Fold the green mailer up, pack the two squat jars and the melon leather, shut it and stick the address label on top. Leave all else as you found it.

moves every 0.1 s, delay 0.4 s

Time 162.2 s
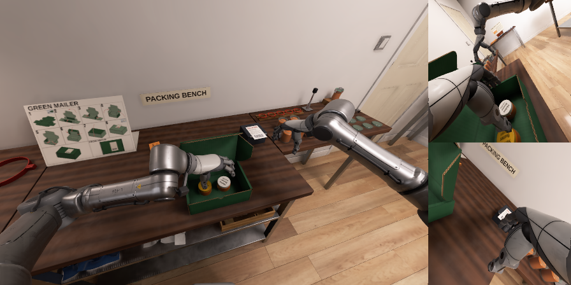C542 R576615375499600501449499586085t510500634i525601636m506602635r488602632e637590284 L503622333523597511412526460094t510504634i525394636m507394635r489394631e387605297

L448499486499507500500
L444500485499505500500
L444500486499504500500
L445500487499504500500
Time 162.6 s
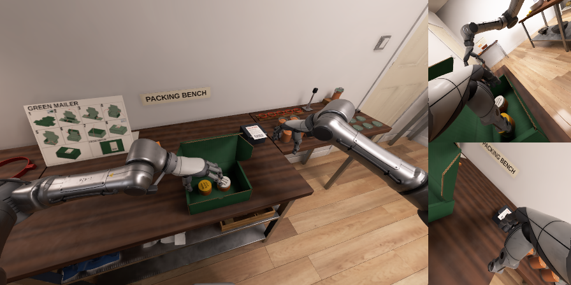C542 R576615375499600501449499586085t510500634i525601636m506602635r488602632e637590283 L489621327526597505405526483094t510504634i525394636m507394635r489394631e370588291

L445500489499504501500
L449500500
L456500517499498503500
L461500533499494504500
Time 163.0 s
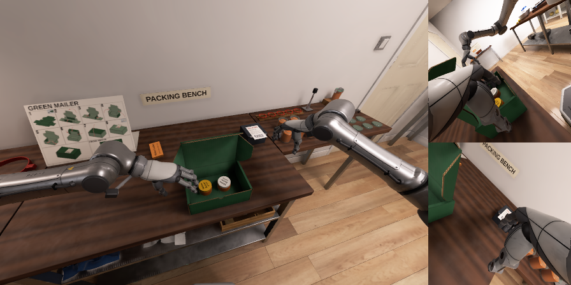C542 R576615375499600501449499586085t510500634i525601636m506602635r488602632e637590284 L467621321526596503404527492094t510504634i525394636m507394635r489394631e355569275

L465500542499491504500
L467500545499491505500
L468500545499491505500
L472501547499491505500
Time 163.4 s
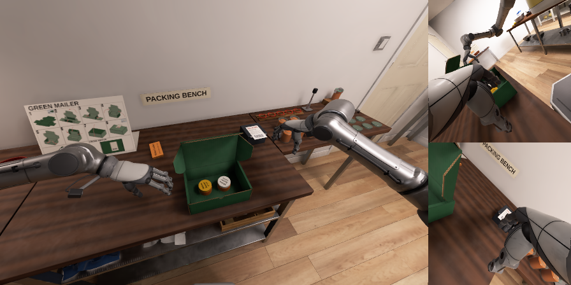C541 R576615376499600501449499586085t510500634i525601636m506602635r488602632e637590284 L447621321525597502403525494094t510504634i525394636m507394635r489394631e349558262

L479502550500492504500e511511527
L485504553500493504500e515512534
L488505555500493504500
L489505555500493504500
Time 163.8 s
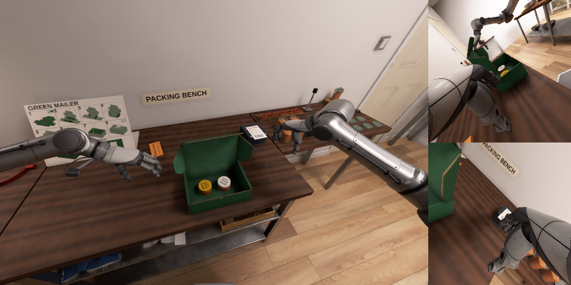C542 R576615375500600501449499586085t510500634i525601636m506602635r488602632e637590284 L432621339520598503404520481094t510504634i525394636m507394635r489394631e350559265

L489504555500494504500
L490505555500494505500
L490505555500493505500e531507541
L490505555500493504500e535504542
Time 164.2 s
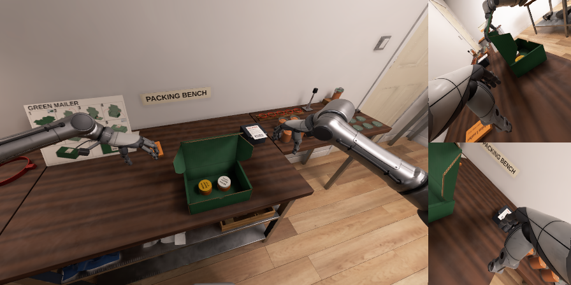C542 R576615375500600501449499586085t510500634i525601636m506602635r488602632e637590284 L425622362515599503405515471094t510504634i525394636m507394635r489394631e355563278

L489505555500494504500
L492505541500495504500
L497502519
hold
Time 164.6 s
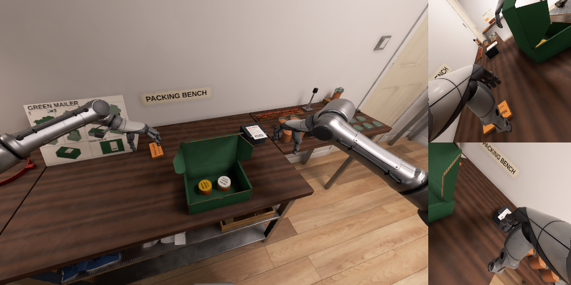C542 R576615375500600501449499586085t510500634i525601636m506602635r488602632e637590283 L420625385509600502408509463094t510504634i525394636m507394635r489394631e366568294

hold
hold
hold
hold
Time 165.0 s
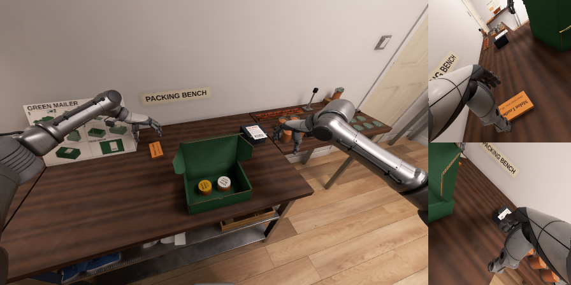C542 R576615375500600501449499586085t510500634i525601636m506602635r488602632e637590283 L417627401506600501410506457094t510504634i525394636m507394635r489394631e378569306

L501499499
hold
hold
hold
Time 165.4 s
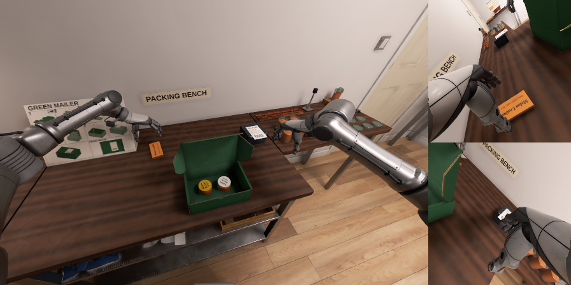C542 R576615375500600501449499586085t510500634i525601636m506602635r488602632e637590283 L416627402505600502410505457094t510504634i525394636m507394635r489394631e378569306

L505513500t500498500i500501500m500502500r500503500
L509527501t501495500i500504500m500505500r500506500
L510534502500499500500m500505500
L508533501t501496500i500503500m500505500r500506500
